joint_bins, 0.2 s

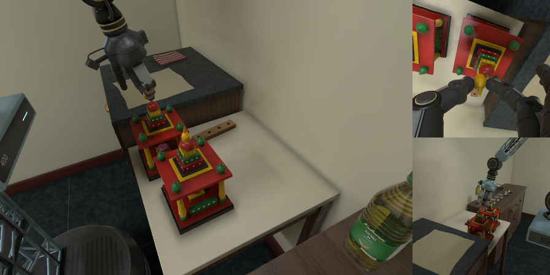R joints 30 8 36 134 0 29 -104, 531 57 1064, 17 10 -98, -32 94 4, 16, tips 0 -22 176, 30 95 176, 0 17 178, -30 95 176. Torso joints 533. Base. Camera 504 -579 1364, 24 74 -63, 93 -36 -7

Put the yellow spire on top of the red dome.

120 131 128 125 121 128 141 2 128 128 128 128 128 128 128 128 128 128 128 128 128 128 128 128
